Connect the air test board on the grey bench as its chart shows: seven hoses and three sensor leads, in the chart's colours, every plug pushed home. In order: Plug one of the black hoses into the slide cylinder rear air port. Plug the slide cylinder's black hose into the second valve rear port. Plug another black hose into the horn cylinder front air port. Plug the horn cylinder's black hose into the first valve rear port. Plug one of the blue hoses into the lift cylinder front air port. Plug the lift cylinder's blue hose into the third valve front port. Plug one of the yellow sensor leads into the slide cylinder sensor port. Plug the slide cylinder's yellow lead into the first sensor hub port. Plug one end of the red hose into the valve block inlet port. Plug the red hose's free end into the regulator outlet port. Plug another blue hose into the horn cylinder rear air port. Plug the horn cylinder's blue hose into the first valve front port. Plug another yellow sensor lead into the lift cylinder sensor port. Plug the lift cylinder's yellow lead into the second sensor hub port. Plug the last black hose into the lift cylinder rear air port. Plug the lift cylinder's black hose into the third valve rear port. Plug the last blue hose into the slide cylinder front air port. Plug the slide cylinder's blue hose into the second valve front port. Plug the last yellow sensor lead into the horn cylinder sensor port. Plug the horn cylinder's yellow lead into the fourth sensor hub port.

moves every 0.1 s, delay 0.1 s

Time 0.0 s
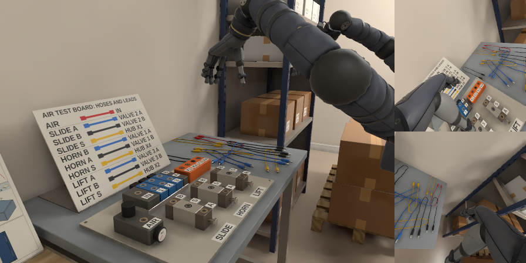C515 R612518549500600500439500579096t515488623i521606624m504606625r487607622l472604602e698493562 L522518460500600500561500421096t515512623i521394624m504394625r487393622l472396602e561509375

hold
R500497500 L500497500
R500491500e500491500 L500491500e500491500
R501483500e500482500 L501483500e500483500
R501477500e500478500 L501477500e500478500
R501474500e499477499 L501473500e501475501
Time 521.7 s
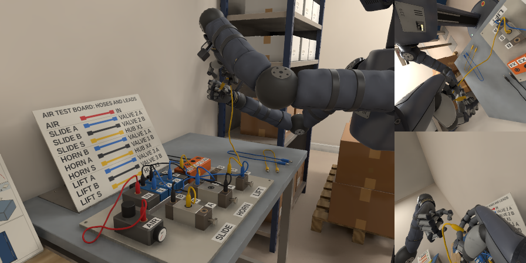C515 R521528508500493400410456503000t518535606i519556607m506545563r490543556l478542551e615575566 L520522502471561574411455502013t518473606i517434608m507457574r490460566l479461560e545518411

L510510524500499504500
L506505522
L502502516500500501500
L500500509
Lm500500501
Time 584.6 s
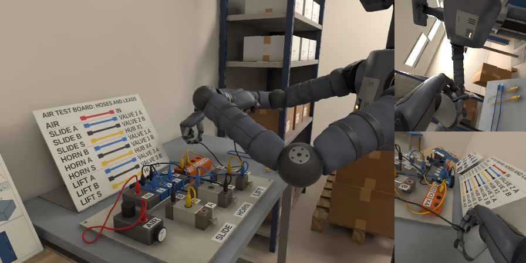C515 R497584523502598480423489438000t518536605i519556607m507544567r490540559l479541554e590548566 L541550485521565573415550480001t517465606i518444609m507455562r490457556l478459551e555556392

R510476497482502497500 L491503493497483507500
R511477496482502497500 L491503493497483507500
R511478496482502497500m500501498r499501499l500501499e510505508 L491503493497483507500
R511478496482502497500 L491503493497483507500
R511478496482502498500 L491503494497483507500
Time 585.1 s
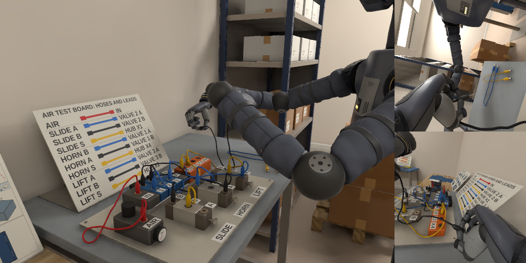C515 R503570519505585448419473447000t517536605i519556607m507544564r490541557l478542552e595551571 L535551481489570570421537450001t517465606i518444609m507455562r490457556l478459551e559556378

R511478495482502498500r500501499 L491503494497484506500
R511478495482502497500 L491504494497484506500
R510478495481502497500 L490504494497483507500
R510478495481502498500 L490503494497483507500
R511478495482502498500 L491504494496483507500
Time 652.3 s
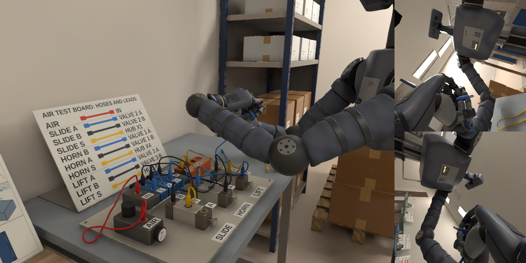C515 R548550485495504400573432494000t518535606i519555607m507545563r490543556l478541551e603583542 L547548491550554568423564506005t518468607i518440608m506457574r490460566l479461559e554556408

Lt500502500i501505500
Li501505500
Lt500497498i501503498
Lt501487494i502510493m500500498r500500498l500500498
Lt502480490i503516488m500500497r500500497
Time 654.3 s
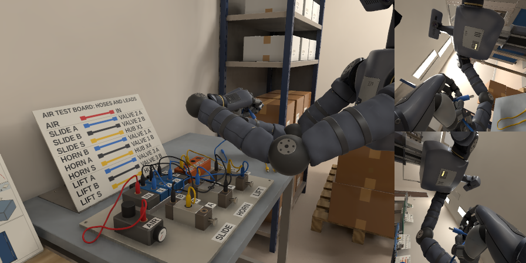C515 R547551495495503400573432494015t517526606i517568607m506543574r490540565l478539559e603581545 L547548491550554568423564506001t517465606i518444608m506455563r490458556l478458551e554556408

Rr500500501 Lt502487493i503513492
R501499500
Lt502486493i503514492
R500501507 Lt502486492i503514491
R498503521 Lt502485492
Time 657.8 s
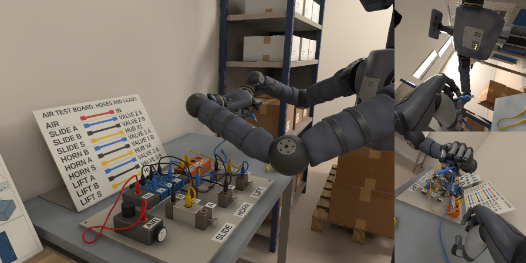C515 R537567526485598487428480434015t517526606i517568607m506543574r490541566l479539560e625550589 L547548491550554568423564506000t517465607i518445609m506455563r490457556l478458551e554556408

R493509512507514491500
R493512516506515492500
R492514520504516494500
R490516523503517496500
R490518526502518498500
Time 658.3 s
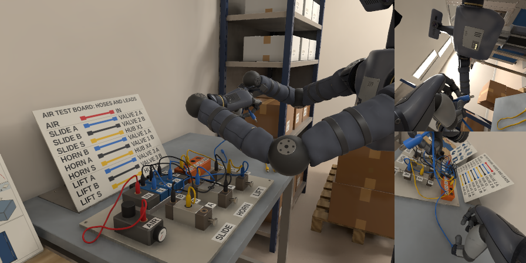C515 R533573535498600499410498456015t517526606i517568607m506543574r490541566l479539560e620549588 L547548491550554568423564506000t517465607i518445609m506455563r490457556l478458551e554556408

R490520527501518499500
R490524527500517500500
R491529524500515500500
R494532517500511500500
R497532507
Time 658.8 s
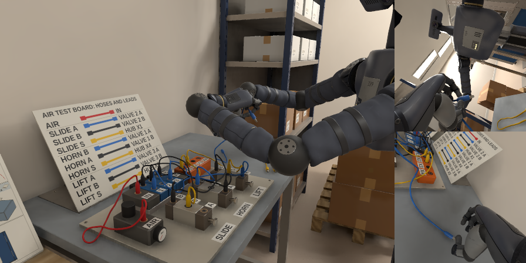C515 R528587549500600499401500486015t517526606i517568607m506543574r490541566l479539560e623552588 L547548491550554568423564506000t517465607i518445609m506455563r490457556l478458551e554556408

R499525501501501500500
R500512500
hold
hold
hold
R500507500
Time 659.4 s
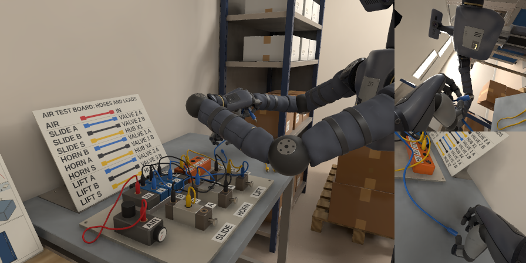C515 R528595550500600500401500489015t517526606i517568607m506543574r490541566l479539560e625556586 L547548491550554568423564506000t517465607i518445609m506455563r490457556l478458551e554556408

R500516501500499501500
R500519501
R500517501
R500511500500499500500
hold
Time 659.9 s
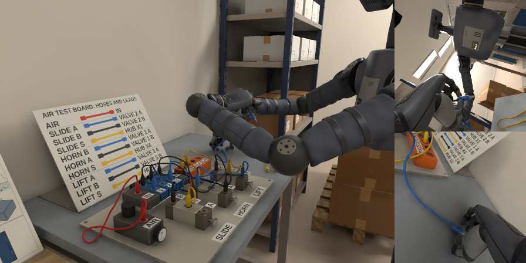C515 R528603551500600500401500488015t517526606i517568607m506543574r490541566l479539560e626558585 L547548491550554568423564506000t517465607i518445609m506455563r490457556l478458551e554556408

hold
Rt500504500i500496500
Rt500505500
Ri500495500
Ri500495500
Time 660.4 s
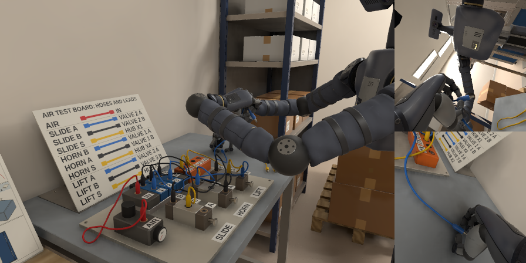C515 R528604551500600500401500487010t517529606i518565607m506543574r490541566l479539560e626558585 L547548491550554568423564506000t517465607i518445609m506455563r490457556l478458551e554556408

Ri501495500
Rt500502500i501495500
Rt500502500i501495500
Rt500503500i500495500
Rt500503500i500495500
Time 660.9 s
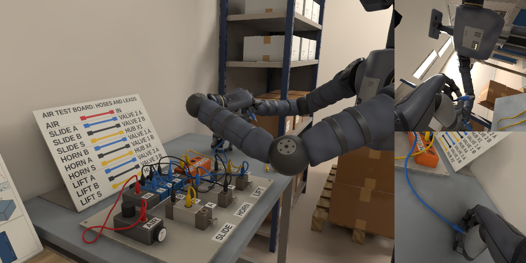C515 R528604551500600500401500487003t517533606i519558608m506543574r490541566l479539560e626558585 L547548491550554568423564506000t517465607i518445609m506455563r490457556l478458551e554556408

Rt500502498i500497498
Rt501510494i502490493m500500498r500500498l500500498
Rt503518489i504484488m500500497r500500497l501500497
R500497500t503519489i504483488m500500497 L500499498500499500500
R500484500499500500500t503519490i504481488m500500497r500500497l501501497 L497494491499495501500
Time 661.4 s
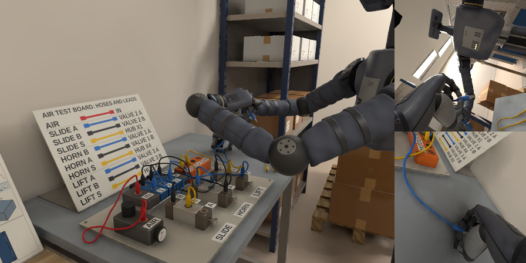C515 R528604551500600500401500487000t518535604i519556607m506543571r490541564l479539557e626558585 L547548491550554568423564506000t517465607i518445609m506455563r490457556l478458551e554556408

R500470500497500500500m500500497r500500497 L494489484498491503500
R500460500496499501500m500500497l500500498 L491485477496487504500e500495464
R501456500496499501500m500500497r500500497l500500498 L489482473496484505500e501492458
R501455500496499500500 L489481472496483505500
R500456500496499500500i504481486m500500497r500501497l500501498 L489481473496483505500
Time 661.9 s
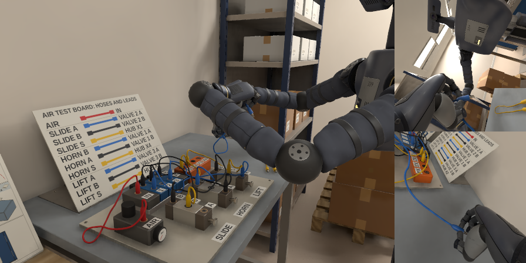C515 R528585551499600494401498486000t518535605i519555608m506543567r490540560l479540554e625553588 L542540480529561574420558484000t517465607i518445609m506455563r490457556l478458551e554554393

R499456497494498500500e492484504 L489481473496484505500
R498457492491498500500 L489482473496484505500
R497463483488497501500m500501498r499501498l500501498 L489483474496483505500
R496470474484496501500 L488486474496483505500
R494478468482496501500 L488489474496484505500
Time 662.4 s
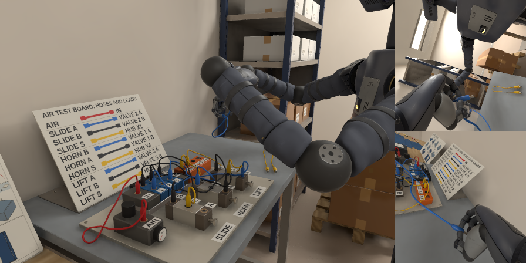C515 R527562545498597477402494482000t518535605i519555608m506544564r490542557l478541552e621546589 L534531466499568573425547454000t517465607i518445609m506455563r490457556l478458551e558549373

R493484466482496501500 L489492474496484505500e514486468
R494487465482496501500 L489496474496484506500
R495486465482497502500 L489500474495483506500
R494486465481496502500 L489504475495483505500
R494487465481496502500 L488507475496484505500
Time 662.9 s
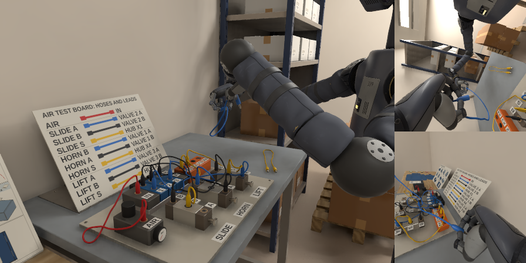C515 R523553524498584445404484479000t518535605i519555608m506544563r490542556l478542551e614552584 L526529451469573562439535429000t517465607i518445609m506455563r490457556l478458551e566543356

R494488465482496501500 L488511475496484505500
R494487465482496501500 L488513475496483505500
R494487464481496502500 L489514475496483506500
R494487464481496502500 L489514475495484506500
R494488465482496501500 L488513475495484505500
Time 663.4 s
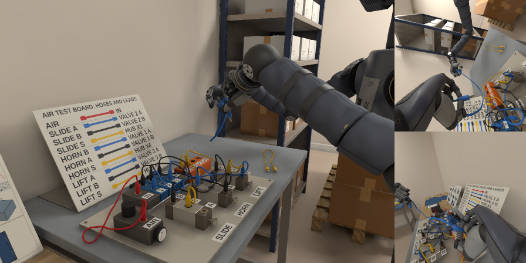C515 R520545503502560420406474478000t518535605i519555608m506544563r490542556l478542551e608561574 L519536436445572542462524411000t517465607i518445609m506455563r490457556l478458551e578539343

R493488465482496501500 L488514476496483505500t503480487i504519486
R493488463482496502500 L488514476496483505500
R494488463482497502500 L488514476496484505500t503479487
R494487463482497501500 L488514476496484506500t503481488i504518487
R494488464481496501500 L487515476495483506500t503485492i503515491m500499499r500499499l500500499
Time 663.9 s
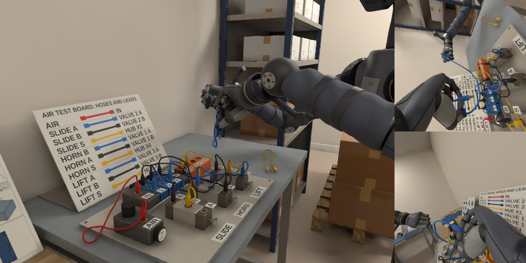C515 R516537483507529405408464482000t518535605i519555608m506544563r490542556l478542551e600571559 L511543421429568516491514401000t517465607i519445609m506455563r490457556l478458551e590534334

R494488463481496502500 L487516476495483505500t502487493i502513492
R493489464482496501500e491510463 L487519477496484505500
R494490468485497501500e492504472 L489526479496486505500t502485492i503514491l501500500
R496492475488498501500e494504475 L492532484497489504500t503484491i502515490r500500501
R499495487493499501500 L495535490498492503500t503482489i502517488m500501501
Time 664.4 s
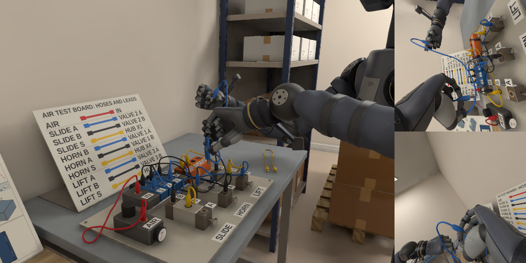C515 R513529464514498401411457488000t518535605i519555608m506544563r490542556l478542551e595577538 L504555408422562489519507402001t517466607i519445609m506454562r490456555l478458550e596531331

L497535494t503481488i504518487l500500501
R500499501 L498534498499498501500e500508502
R500500501 L500532500e500509502
L500530500e501511502
L501527500e501513503
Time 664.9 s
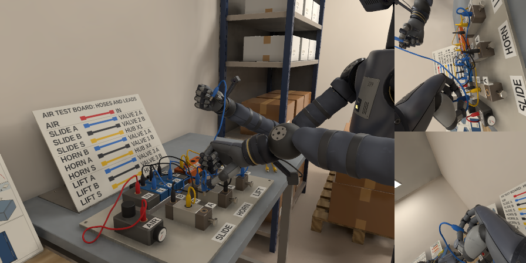C515 R512528462515494401411456489000t517535605i519555608m506544563r490542556l478542551e594578534 L502574406421560484524506403000t517465607i519445609m506455563r490456556l478458551e598536331

L501515500
L500504500
hold
hold
L501501500500500501500
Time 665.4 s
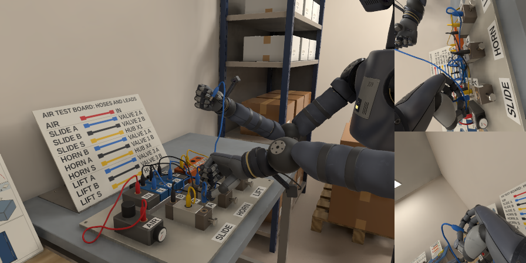C515 R513528462515494401411456489000t517535605i519555608m506544563r490542556l478542551e594578534 L502579406421560484524506403000t517465607i519445609m506455563r490456556l478458551e598540332

L501502500500500503500
L501503500500500504500
L501503500500500504500
Rt503518491i505481485m500501500r500501500 L501503501500500503500
L501504500500500503500
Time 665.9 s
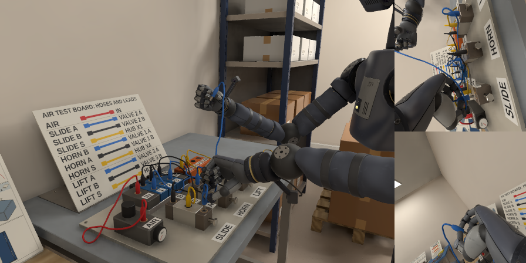C515 R513528462515494401411456489000t517535605i519555608m506544563r490542556l478542551e594578534 L503580406418555484524507403000t517465607i519445609m506455563r490456556l478458551e600541332

L501506500
L500507499
hold
Lt503480488i504519487
Lt504478486i505521485
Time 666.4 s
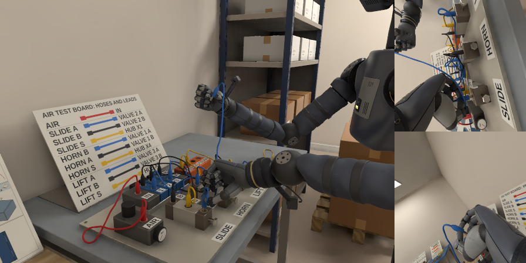C515 R513528462515494401411456489000t517535605i519555608m506545563r490543556l478542551e594578534 L503582406417553484524508403000t517465607i519445609m506455563r490456556l478458551e601544332

Lt504477485i505521484
hold
L500502500
hold
hold
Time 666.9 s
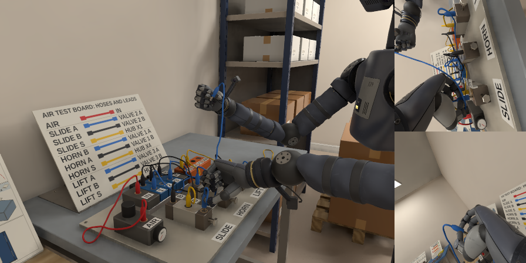C515 R513528462515494401411456489000t517535605i519555608m506545563r490543556l478542551e594578534 L503582406417553484524508403000t516465607i518445609m506455563r490456556l478458551e601544332

hold
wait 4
L500505499499500500500
L500508499
L500510499
L500511498
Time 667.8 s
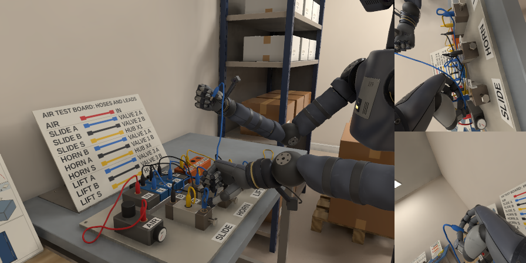C515 R513528462515494401411456489000t517535605i519555608m506545563r490543556l478542551e594578534 L503583406417553484524507403000t516465607i518445609m506455563r490456556l478458551e601544332

L500512498
L500514497
L500515496
R498501499 L500517496
L500516496
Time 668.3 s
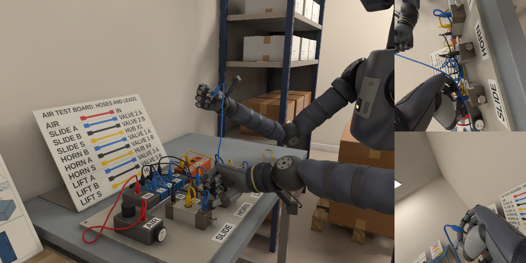C515 R513528462515494401411456489000t517535606i519555608m506545563r490543556l478542551e594578534 L503585406416552484523508403000t514464606i518444609m506455563r490456556l478458551e601546333

hold
hold
L500507498
L500502499
L500499500
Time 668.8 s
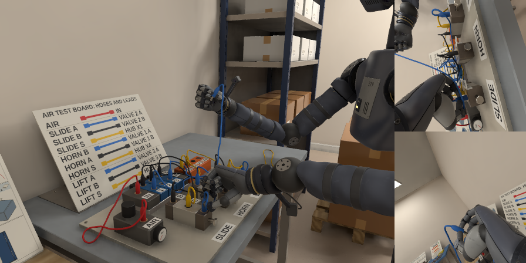C515 R513528462515494401411456489000t517535606i519555608m506545563r490543556l478542551e594578534 L503586405417553484524507403000t514464606i518444609m506455563r490456556l478458551e601546333

L500497501
L500497501
hold
hold
L501500501
L501502501
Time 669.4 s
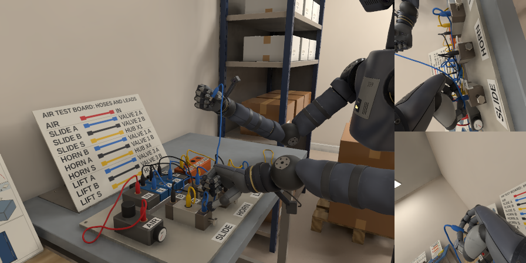C515 R512528461515494401411456489000t517535606i519555608m506545563r490543556l478542551e594578534 L503585405417553483524507403000t516465607i518444609m506455563r490456556l478458551e601546333

Lt504484491i504515489m500500502r500501501l501501502
Lt503496497i501502495m500500504r500503506
Lt502505500i499492498m500502508r500502506l501503507
Lt502507501i499490499m500501509r500501504l500501504
Lt501508501i499490500r500500502
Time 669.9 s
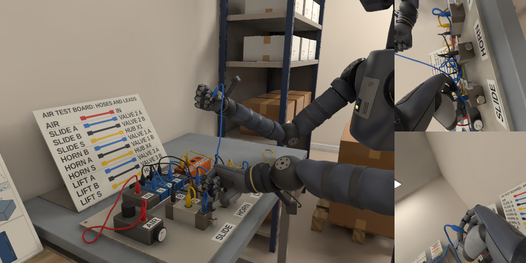C515 R513528461515494401411456489000t517535606i519555608m506545563r490543556l478542551e594578534 L503586406417553483524507403001t517465606i518442607m506456567r490459561l478459554e601546333

Lt500507501i499493500m500499503r500500502l500500502
Lm500500502
L500500499500500499500r500501503l501501503
L503499500501500495500t500497499i501504499m500500499l501500501
L506497501502500490500t500492498i501509498m500500497r500500499l501500498
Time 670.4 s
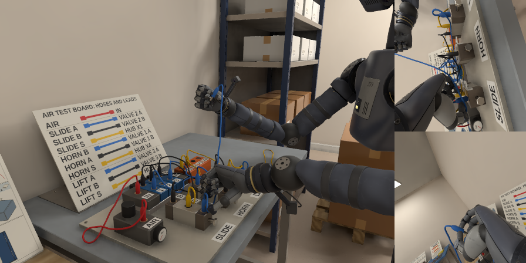C515 R513528461515494401411456489000t517535606i519555608m506545563r490543556l478542551e594578534 L503586406417554483524507403013t518472606i517432607m506457574r490459564l478461559e601546333

L508495502503500487500t501488495i502513495r500500497
L510494502503500485500t501490496m500500497
L511491503503500485500t501496499i501504499m500500497r500500497l501500498
Ri505481484 L511486505503500484500t500501502i500499502m500500497r500500497l501500498
L512476509504501483500t499512505i498490505m500501503r500499503l500500502
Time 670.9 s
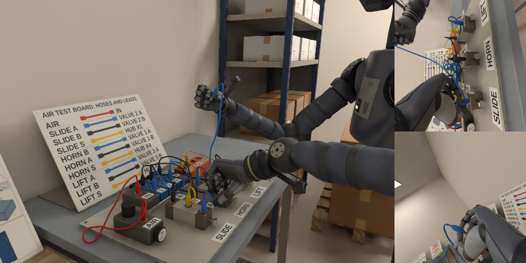C515 R513528461515494401411456489000t517535606i519555608m506545563r490543556l478542551e594578534 L508584407433573486526505404000t519460602i519445603m506457570r490460562l479461556e597537331

L512465512503503484500m500500505r500500505l500500502
L509455512501508490500t499510503i498492502
L504449511499512498500t499504501l500500502
L500448510498515502500
L498448509498516504500m500500501
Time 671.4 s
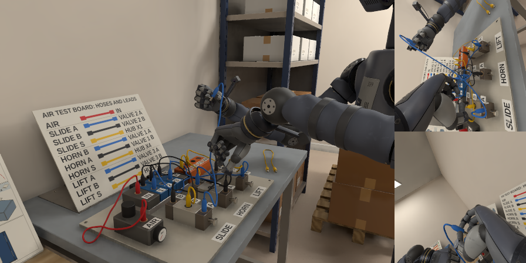C515 R513528462515494401411456489000t517535605i519555607m506545563r490543556l478542551e594578534 L514564413448585494516503401012t518472607i517434608m506457574r490460566l479461558e592533333

L498450509498517506500
L498454509498517506500
L499462510498517506500
L500471510497517506500
L500481510497517506500
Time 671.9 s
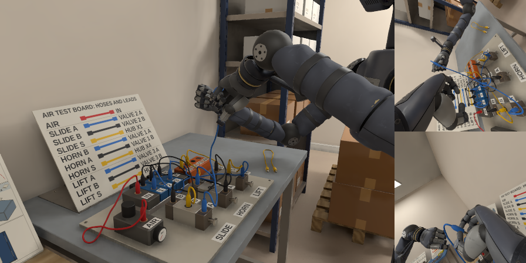C515 R513528461515494401411456489000t517535605i519555607m506545563r490543556l478542551e594578534 L513538418440579509483498401012t517472607i517434607m506457574r490460566l479461559e582532338

L500488510498517506500
L500492511498517506500
L500494511497517506500
L500495511497517506500
L500495511497517506500
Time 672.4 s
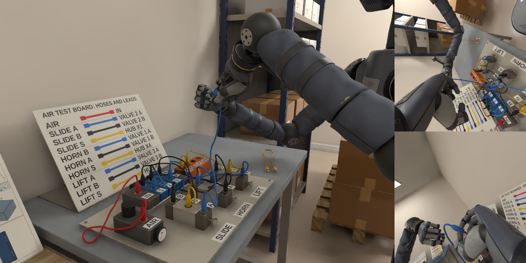C515 R513528461515494401411456489000t517535605i519555607m506545563r490543556l478542551e594578534 L513530425436573526453490413012t517472607i517434607m506457574r490460566l479461559e574533345

L500494510497517506500e488499511
L500494510497517506500e487496512
L500495511497517506500
L500494511498517506500
L499494511498517506500
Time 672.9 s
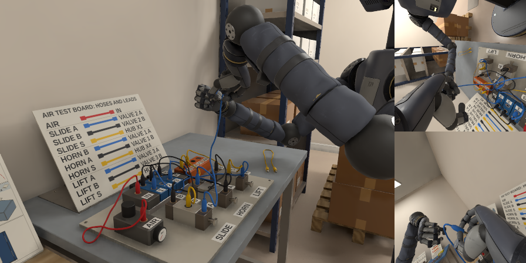C515 R513528461515494401411456489000t517535605i519555607m506545563r490543556l478542551e594578534 L513527431440567543428478434012t517472607i517434607m506457574r490460566l479461559e567532352

L499494511497517506500
L500494511497517506500
L500494511497517506500
L499494511497517506500
L499494512497517506500
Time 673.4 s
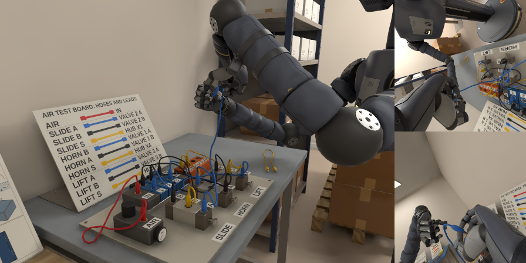C515 R513528461515494401411456489000t517535605i519555607m506545563r490543556l478542551e594578534 L513523438449563559414466462012t517472607i517434607m506457574r490460566l479461559e559531361

L499494516497517506500
L498495521497516506500
L497497528498510504500
L497498530
L498499519500500500500
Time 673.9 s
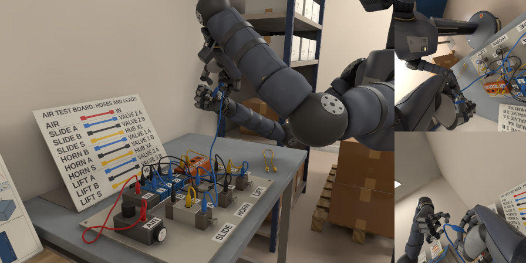C515 R513528461515494401411456489000t517535605i519555607m506545563r490543556l478542551e594578534 L512521449462561569411456489012t517472607i517434607m506457574r490460566l479461559e552527374

hold
L500500499
Le501498497
hold
hold
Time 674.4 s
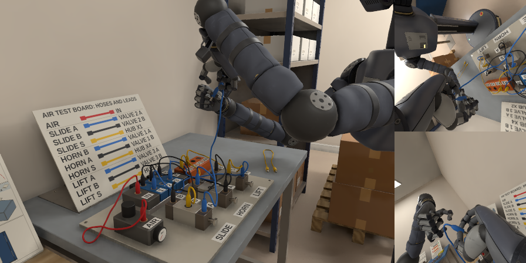C515 R513528461515494401411456489000t517535605i519555607m506545563r490543556l478542551e594578534 L512521453462561569411456489012t517472607i517434607m506457574r490460566l479461559e550526377

hold
hold
L505506508499500503500
L509512517498499506500
L508512523497499507500
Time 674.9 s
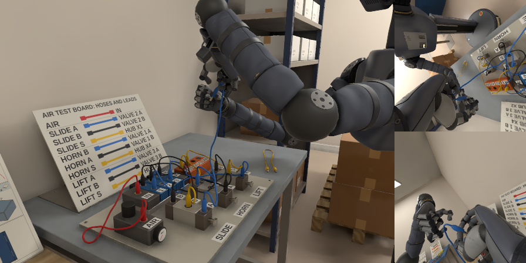C515 R512528461515494401411456489000t517535605i519555607m506545563r490543556l478542551e594578534 L512522455460561569412455489012t517472607i517434607m506457574r490460566l479461559e550526377

L506509525498499506500
L503506522
L499503517
Rt503521488i504481487 L498500509500500500500
Li500499501
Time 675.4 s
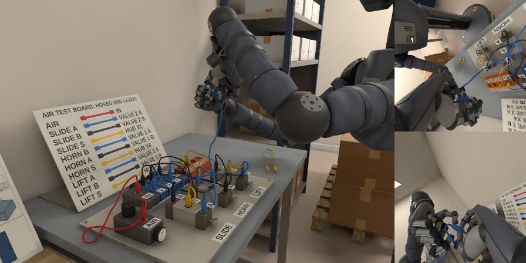C515 R512528462515494401411456489000t517535605i519555607m506545563r490543556l478542551e594578534 L515526466455560566416447490012t517472607i517434607m506457574r490460566l479461559e549528382

hold
hold
hold
hold
hold
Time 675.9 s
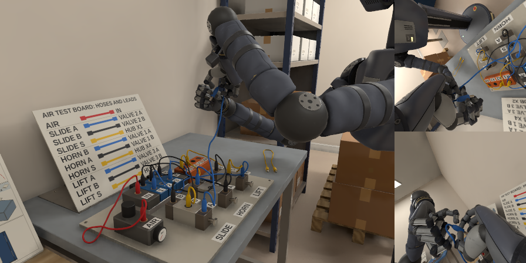C515 R513528462515494401411456489000t516536605i519556608m506545563r490543556l478542551e594578534 L514526467455559566416447490013t517472607i518433608m506457575r490460566l479461559e549528382

hold
Lm500499499
Li499499500
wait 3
Lm499501501
hold
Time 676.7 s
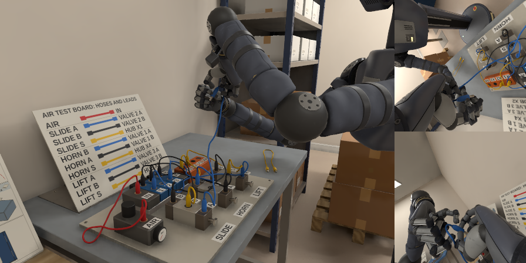C515 R513528462515494401411456489000t516536605i519556608m506545563r490543556l478542551e594578534 L514526467455559566416447490013t517473607i517433608m506456574r490460566l479461559e549528382

Li499500501
hold
hold
Li500501500
Lm501500500
hold
hold
Li500500499
hold
hold
hold
Lm500499500
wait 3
